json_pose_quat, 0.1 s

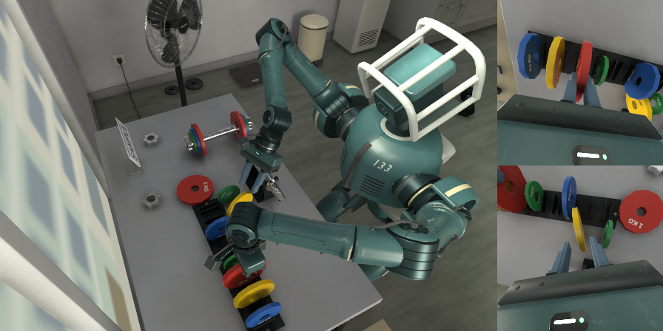R 433 -100 976, 48 20 -85, 39 -92 0, 36. L 544 114 964, 0 0 -100, 2 -100 0, 13. Base. Camera 686 426 1732, -28 -59 -75, -90 43 1
{"right": {"position": [0.433, -0.100, 0.976], "rotation": [0.052, -0.943, -0.192, -0.267], "gripper": 0.036}, "left": {"position": [0.544, 0.114, 0.964], "rotation": [0.001, 1.000, 0.009, 0.002], "gripper": 0.013}, "base": [0.000, 0.000, 0.000]}

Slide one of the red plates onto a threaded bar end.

{"right": {"position": [0.437, -0.099, 0.958], "rotation": [0.062, -0.933, -0.189, -0.299]}, "left": {"position": [0.544, 0.114, 0.968], "rotation": [0.001, 1.000, 0.009, 0.003], "gripper": 0.000}}
